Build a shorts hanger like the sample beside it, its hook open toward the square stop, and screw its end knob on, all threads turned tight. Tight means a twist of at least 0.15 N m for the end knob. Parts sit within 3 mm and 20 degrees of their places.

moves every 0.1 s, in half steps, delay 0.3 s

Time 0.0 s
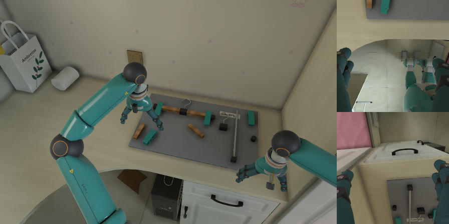C547 R578688343500600500404500529126t500425646i512574647m488574647e635648300 L474668395500600501596500470126t500575645i512426647m488426647e423645352

hold
B501501501
B503504502
B505509504
B508513506
B511518508
B514522510
B516525511
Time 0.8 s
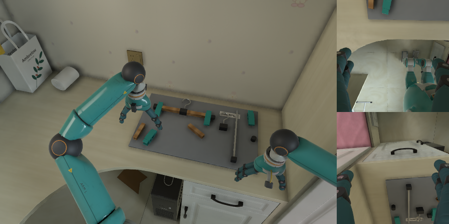C547 R576688345500600500404499529126t500425646i512574647m488574647e634648302 L472668396500600501596500471126t500575645i512426647m488426647e421645353

B517528513
B519531514
B521533515
B522535516
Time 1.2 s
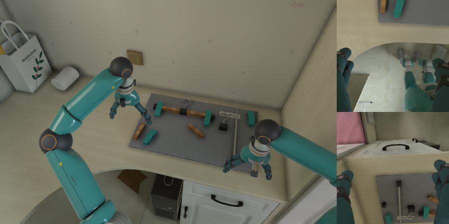C547 R566688355500600500404500526126t500425646i512574647m488574647e625648314 L461668403500600501596500474126t500575645i512426647m488426647e411645358

B523537517
B523539517
B523539518
B523538518
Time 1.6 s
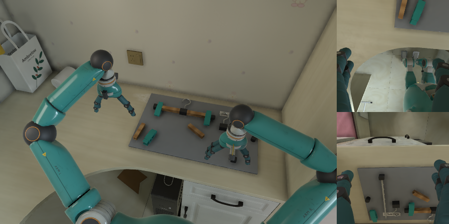C547 R551688370500600500402500522126t500425646i512574647m488574647e612648331 L443668413500600501598500478126t500575645i512426647m488426647e395645366

B524538517
B523537517
B522535516
B521534516
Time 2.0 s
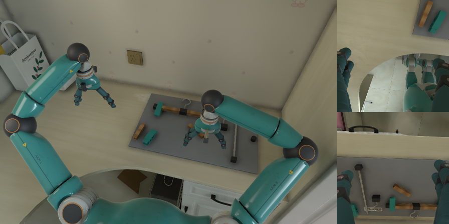C547 R531688386500600500401500517126t500425646i512574647m488574647e594648351 L422668423500600501599500483126t500575645i512426647m488426647e376645374

B519532514
B517528513
B515524511
B514521510
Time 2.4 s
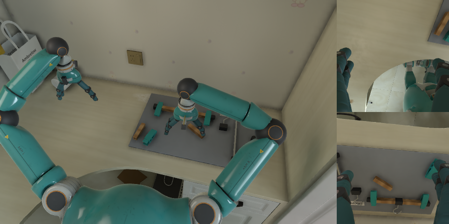C547 R513688400500600500401500512126t500425646i512574647m488574647e577648368 L402668432500600501599500488126t500575645i512426647m488426647e359645380

B511517508
B508513506
B506509504
B503505502
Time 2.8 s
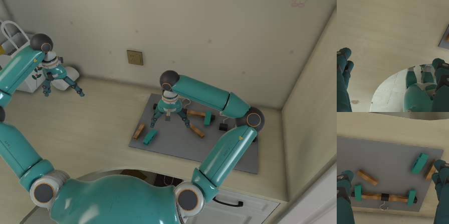C547 R499688410500600500400500508126t500425646i512574647m488574647e565648380 L387668438500600501600500492126t500575645i512426647m488426647e346645385

hold
hold
hold
hold
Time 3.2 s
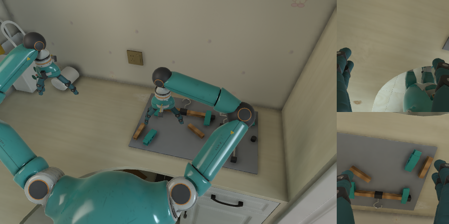C547 R493688414500600500400500507126t500425646i512574647m488574647e560648385 L381668440500600501600500493126t500575645i512426647m488426647e341645386

hold
hold
hold
R513506501t500505500i500495500m500495500 L505506497501500494500t500495500i500505500m500505500
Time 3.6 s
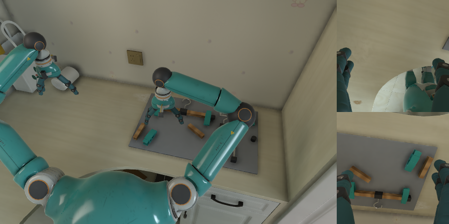C547 R494688413500600500400500507126t500425646i512574647m488574647e560648384 L381668440500600501600500493126t500575645i512426647m488426647e341645386

R527512505500502500500t500512500i500488500m500488500 L512512491501498485500t500488500i500512500m500512500
R548520506500504500500t500511500i500489500m500489500 L521524485501498473500t500488500i500512500m500512500e467536490
R567528509500504500500t500510499i500490499m500490499 L529532480501498465500t500490500i500511500m500511500e456552487
R580534510500504500500t500507499i500489499m500489499 L534540477502498459500t500493500i500511500m500511500
R584536511500504500500t500506500i500489500m500489500 L537542474501498455500t500495500i500511500m500511500
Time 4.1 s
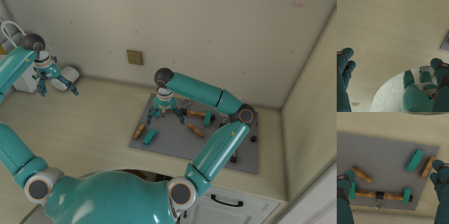C547 R496689414500600500400500508120t500431646i512568647m488568647e562649383 L383670439505600501600495493121t500570646i512432647m488432647e339646385

R586538511500506500500t500506500i500488500m500488500 L539542472500496451500t500495500i500511500m500511500
R586536513500506500500t500506500i500487500m500487500 L539542473500496451500t500494500i500511500m500511500
R586536513500506498500t500508500i500488500m500488500 L539544473500498453500t500492500i500511500m500511500
R586536513500506498500t500508500i500488500m500488500 L539544473499498453500t500492500i500511500m500511500
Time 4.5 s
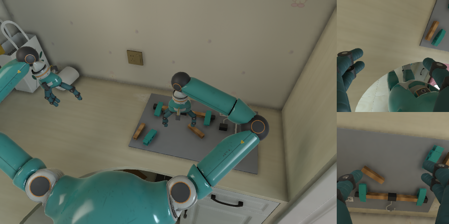C547 R512696416499600500401499511095t500442645i512554646m488554646e572655375 L390678434533594502594467494095t500558646i512446647m488446647e329656380

R586538511t500509500i500488500m500488500 L539544473499498453500t500491500i500511500m500511500
R586538511500504500500t500509500i500488500m500488500 L539544473499500453500t500491500i500505500m500505500
R586536513500506500500t500509500i500488500m500488500 L541546473500500453500t500491500i500505500m500505500
R586536513502506500500t500510500i500495500m500495500 L542546475500498451500t500491500
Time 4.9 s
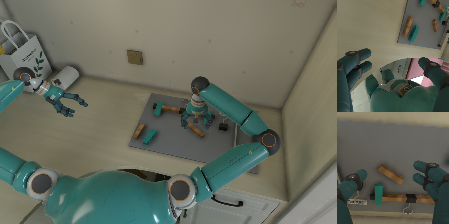C547 R531704418500600500401500515072t500450646i512539647m488539647e580662365 L400686428563577503577437497074t500550646i512459647m488459647e321664368

R586536513502506498500t500512500i500495500m500495500 L542544475498498451500t500499499i500503499m500503499
R584536511500506498500t500512500i500496500m500496500 L540542475499500453500t500491498i500509498m500509498
R586538513i500499500m500499500 L542544475499500453500t500498500i500501500m500501500
R586538511500504500500t500506499i500493499m500493499 L542542475499498453500t500491499i500505500m500505500
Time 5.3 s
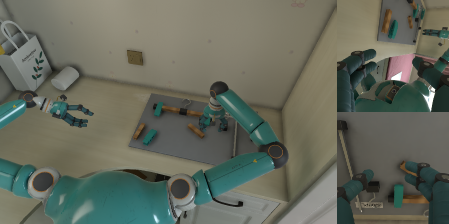C547 R550712421499600500402499519048t500461646i512527647m488527647e585666356 L409696423586551503551414497057t500540646i512466647m488466647e317669358

R582536512502506500500t500503500i500499500m500499500 L540540477499498453500t500499501i500496501m500496501
R576532511t500505499i500496499m500496499 L535538481499500457500
R555524509500504498500t500512497i500493498m500493498 L526528486502500469500
R536516505t500501500i500502500m500502500 L517518492502498481500t500501500
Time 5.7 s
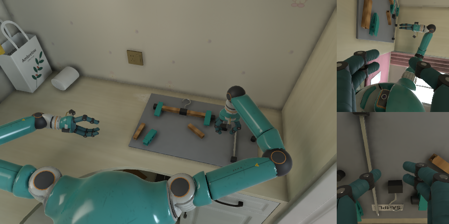C547 R568720423500600499402500522033t500473645i512523646m488523646e587668351 L418704417598519503519402500047t500534645i512470646m488470646e316671358

R515506503 L507506496500498492500
hold
R500500500i500502501m500502501
L500500500
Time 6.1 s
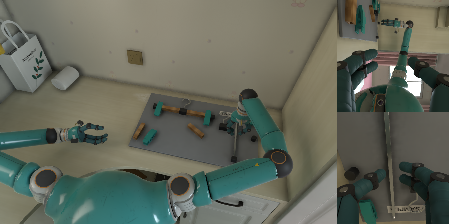C547 R581725424500600499403500525020t500481644i512518645m488518645e587669351 L424711414600496504496400500049t500534646i512468647m488468647e318673368

R500502498t500503500i500497500m500497500
R500510500t500504500i500495500m500495500
R500520500t500504500i500495500m500495500
R500538500502500502500t500504500i500495500m500495500
R500548498t500504500i500495500m500495500
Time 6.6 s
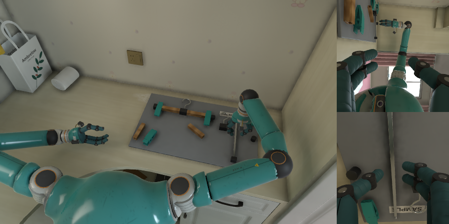C547 R582726424500600500403500525029t500477645i512522647m488522647e587669351 L424711413600495504495400500050t500534646i512467647m488467647e318673369

R502542498t500504500i500495500m500495500
R500530500t500504500i500495500m500495500
R500514500t500504500i500495500m500495500
Rt500504500i500495500m500495500
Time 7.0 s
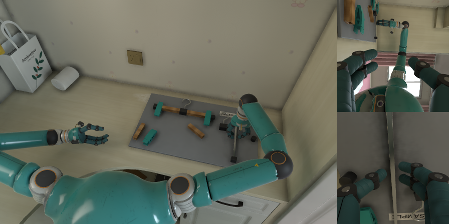C547 R582733424500600500403500525017t500482645i512516647m488516647e587670350 L424711413600495504495400500050t500534646i512467647m488467647e318673369

Rt500504500i500495500m500495500
Rt500504500i500494500m500495500
Rt500499500m500499500
R504496501i500493499m500500499
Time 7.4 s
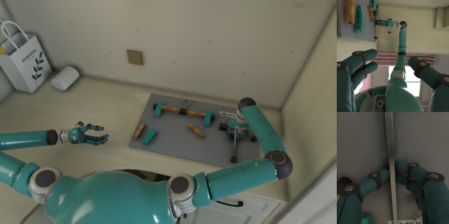C547 R581736424500600501403500525008t500486645i512512647m488511647e587671350 L424711413600495504495400500050t500534646i512467647m488467647e318673369

R506484501498500498500t500506497i500494497m500494497
R500462500500502498500t500517493i500489495m500487495
R487444499500504498500t500526487i500484491m500481491
R462446496500512498500i500485492
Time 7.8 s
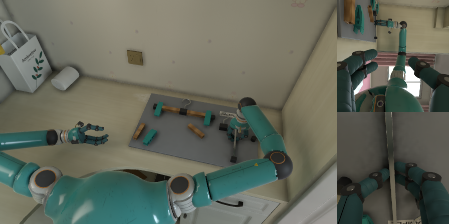C547 R582736424500600500403499525006t500486646i512509648m488510647e587671350 L424711413600495504495400500050t500534646i512467647m488467647e318673369

R434456495500520498500t500516491i500486493m500486493
R407468493500530498500m500486493
R388478491500536498500
R381482488500538498500t500515491m500486493
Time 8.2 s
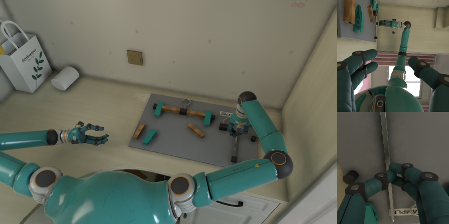C547 R578726424501600500404501529000t500498641i512502644m488502644e587670350 L424711413600495504495400500050t500534646i512467647m488467647e319673369

R381484488500538498500i500487493
R380482490502540500500t500511494i500491495m500490495e480486551
R380482490502540500500t500504498i500496498m500495498
R379482488500540500500t500498501i500501501m500500501
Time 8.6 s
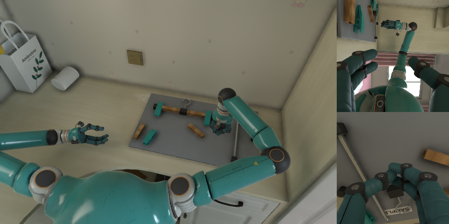C547 R556721422503600500414503551000t500498641i512501644m488501644e586669355 L424711413600495504495400500050t500534646i512467647m488467647e318673369

R379484488500540498500t500495502i500504502m500503502
R380482490502540498500e449478578
R380482490502540498500m500502500e439472578
R380482490502540500500i500501500m500501500e430472576
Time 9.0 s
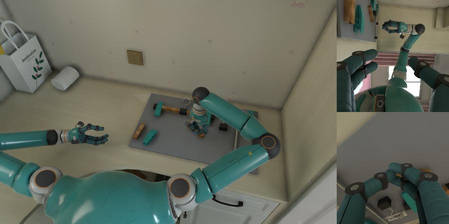C547 R530717420504600500432503573000t500496642i512502645m488502645e580666368 L424711413600495504495400500050t500534646i512467647m488467647e318673369

R380484490502540500500t500508496i500493497m500494497e419472574
R380484490502540500500t500517491i500486493m500486493
R381482490504538499500t500520488i500484491m500483491
R387482489504536499500t500513493i500490495m500489494
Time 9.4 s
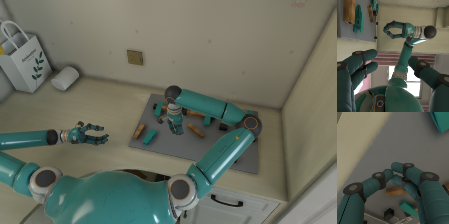C547 R504713418506600500456503590000t500492644i512505646m488504646e567661385 L424711413600495504495400500050t500534646i512467647m488467647e318673369

R396484491504534497500t500505497i500496498m500495497e404468538
R423490493502526500500t500499501i500501501m500501500
R452494496502516500500t500495502i500504502m500503501
R477498499500508502500i500503501
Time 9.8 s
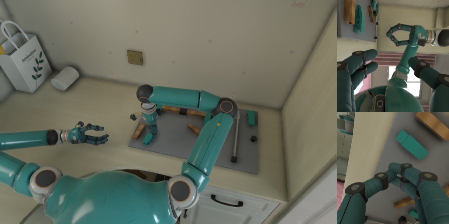C547 R479709416508600500482501598000t500497642i512501644m488501645e547655399 L424711413600495504495400500050t500534646i512467647m488467647e318673369

hold
R500500500
R502500500500500500500t500508496i500494497m500494497
R504500499t500512494i500490495m500490495
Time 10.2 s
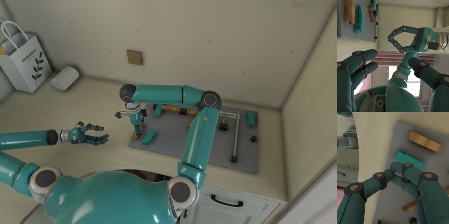C547 R467708415509600500496500600000t500494643i512504646m488504646e535651403 L424711413600495504495400500050t500534646i512467647m488467647e319673369

R519502502500494500500t500505497i500497498m500498498
R540506504498488500500t500490501i500511501m500512501
R573512507498478502500t500481503i500516502m500516502
R602516510498468502500t500481503i500517502m500517502
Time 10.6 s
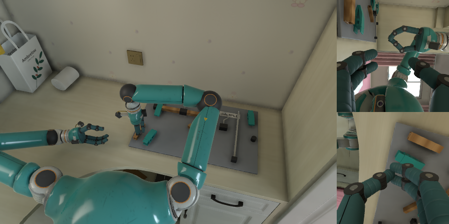C547 R467708415508600500496500600000t500495642i512503645m488502645e535651403 L424711413600495504495400500050t500534646i512467647m488467647e318673369

R620518510496462503500t500488502i500513501m500513501e605528446 L502500500
R627518511496462501500e605528433
R627518513498460500500e595530427
R627520513498460502500m500501500e586530421
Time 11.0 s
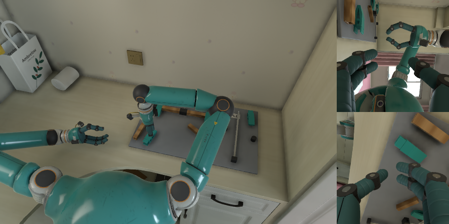C547 R481710416507600500481501598018t500480645i512516646m488516646e549656398 L424711413600495504495400500050t500534646i512467647m488467647e318673369

R627520511498460502500
R625518511498460502500
R625518511498460500500
R627520513498460500500
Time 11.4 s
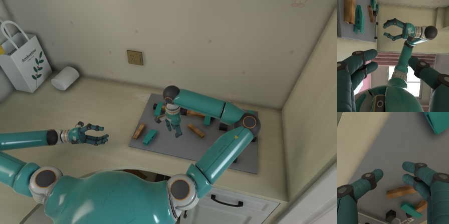C547 R509714419505600500454502589030t500476645i512523646m488523646e570662382 L424711413600495504495400500050t500534646i512467647m488467647e318673369

R627520513498458502500
R627520513498458502500
R627520511500458502500
R625518511500460502500
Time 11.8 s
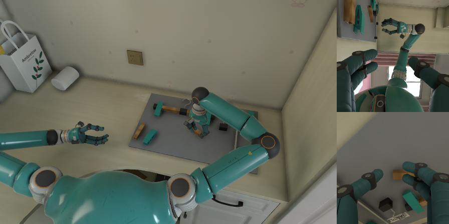C547 R536718421503600500430502571030t500476645i512523646m488523646e582667365 L424711413600495504495400500050t500534646i512467647m488467647e318673369

R623518511500460500500
R615518511500464500500
R586514509502472500500
R554508505502482500500
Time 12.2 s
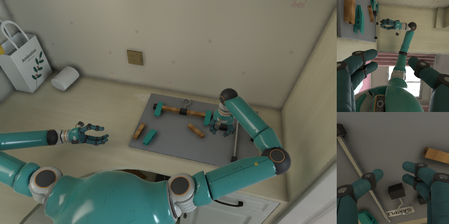C547 R563722423500600500412500548030t500476645i512523646m488523646e587669353 L424711413600495504495400500050t500534646i512467647m488467647e319673369

R523502503500490500500
R506500501
hold
hold
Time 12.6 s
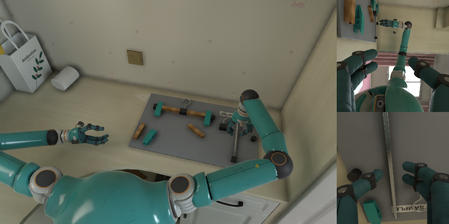C547 R582725424500600500404500529030t500475645i512523646m488523646e587670350 L424711413600495504495400500050t500534646i512467647m488467647e319673369

R498512502t500504500i500497500m500496500
R498528502i500496500m500495500
R498544502t500504500i500496500
R498552500t500504500i500496500m500495500
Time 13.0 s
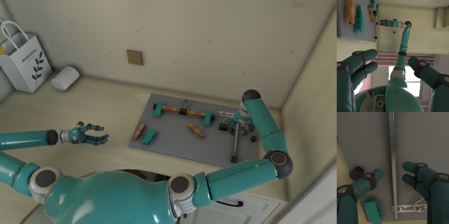C547 R583725424500600500404500527030t500475645i512523646m488523646e587670350 L424711413600495504495400500050t500534646i512467647m488467647e319673369

R498542500t500504500i500496500m500495500
R498526500t500504500i500496500m500495500
R500510500t500504500i500496500m500495500
Rt500504500i500496500m500495500
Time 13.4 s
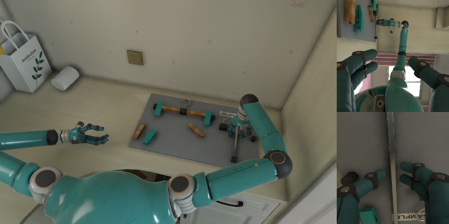C547 R583734425500600500404500527021t500480645i512519646m488518646e587671351 L424711413600495504495400500050t500534646i512467647m488467647e319673369

R500506500500500500500t500505500i500496500m500495500
Rt500505500i500496500m500495500
Rt500505500i500496500m500494500
Rt500506499i500496500m500499499
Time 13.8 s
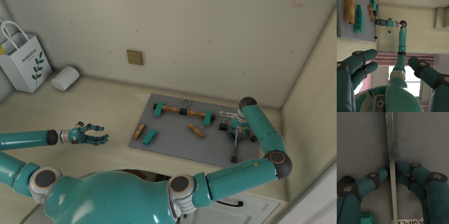C547 R583736425500600500404500527013t500483645i512515646m488513647e587671351 L424711413600495504495400500050t500534646i512467647m488467647e319673369

Rt500507499i500495500m500500499
R498504500t500507499i500495500
R496502501t500507499i500501500
Rt500506497i500497498m500497499
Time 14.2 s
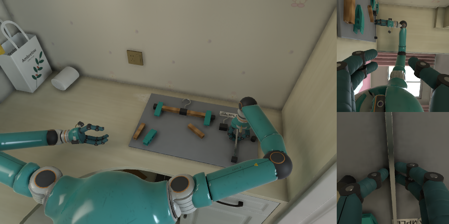C547 R583736425501600500404501527009t500484646i512510646m488510647e587671351 L424711413600495504495400500050t500534646i512467647m488467647e319673369

Rt500515493i500489495m500490496
R498502500t500523487i500481491m500483492
R500500500500500500500t500524486i500479490m500482491
Ri500480490
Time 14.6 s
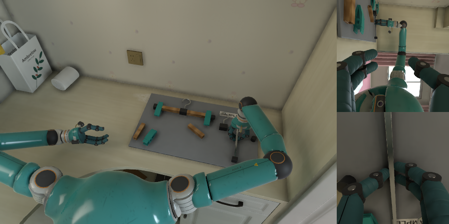C547 R583736425501600500404501527006t500487646i512509647m488510646e587671351 L424711413600495504495400500050t500534646i512467647m488467647e319673369

Rt500523487
R500498500
R500488500
R500476500
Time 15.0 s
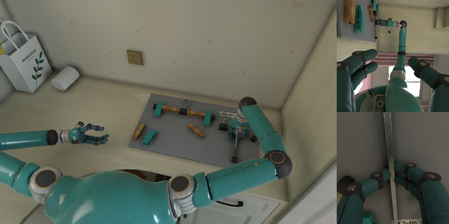C547 R583736425501600500404501527002t500489645i512508646m488508646e587671351 L424711413600495504495400500050t500534646i512467647m488467647e319673369

R496456499500502500500
R485444499500504500500
R460444496500512500500
R433454493500522498500
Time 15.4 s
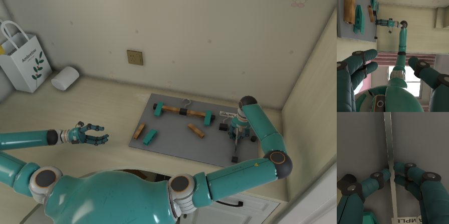C547 R583734425501600500404501527002t500489645i512508646m488508645e587671351 L424711413600495504495400500050t500534646i512467647m488467647e319673369

R405468493500530498500
R386478491500534498500
R379482488500538498500
R379482488500540498500
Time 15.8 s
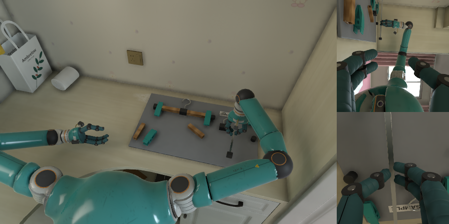C547 R575723424501600500407501536002t500489645i512508646m488508645e587670351 L424711413600495504495400500050t500534646i512467647m488467647e319673369

R380482490500540498500e481496557
R380482490500538498500e473492567
R378482491502538500500e468490570
R379482488502540500500e455488579
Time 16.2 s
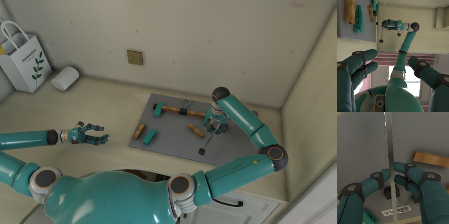C547 R550719422503600500420503559002t500489645i512508646m488508645e585670358 L424711413600495504495400500050t500534646i512467647m488467647e319673369

R379482488502540498500e448486582
R379482488500540498500e436482585
R378482491502540500500
R380482490502538500500
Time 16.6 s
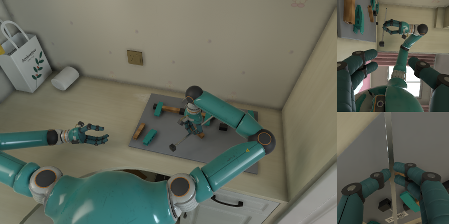C547 R524715420505600501439503579002t500489645i512508646m488508645e578668374 L424711413600495504495400500050t500534646i512467647m488467647e319673369

R380482490502538500500
R381484490502538498500
R385484489504538497500e402470551
R396484491504534499500e407468536
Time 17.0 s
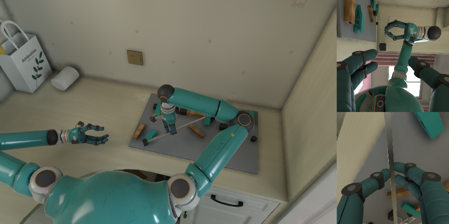C547 R498711418507600500464503593002t500489645i512508646m488508645e562663392 L424711413600495504495400500050t500534646i512467647m488467647e319673369

R423486493502526500500
R450492496502516500500
R477496499502508502500
Rt500522488i500479489
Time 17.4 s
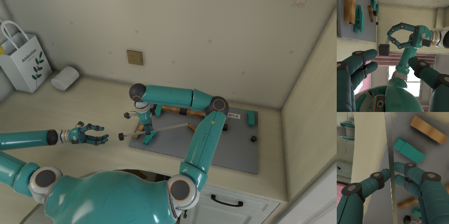C547 R473708416509600500490501599002t500489645i512508646m488508645e541657403 L424711413600495504495400500050t500534646i512467647m488467647e319673369

hold
hold
R500498498500500502500 Lt500496500i500504500m500504500
R498496498501500504500 Lt500495500i500505500m500505500
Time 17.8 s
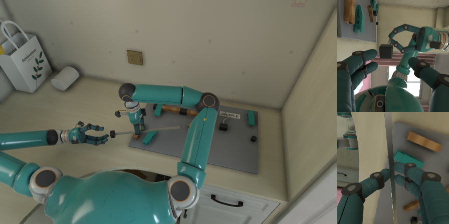C547 R467707416509600500498500600002t500489645i512508646m488508645e534656405 L424711413600495504495400500050t500534646i512467647m488467647e318673369

R493496497502500508500 Lt500495500i500505500m500505500
R487496495504500507500 Lt500495500i500505500m500505500
R476496495503500505500 Lt500495500i500505500m500505500
R469498496 Lt500495500i500505500m500505500
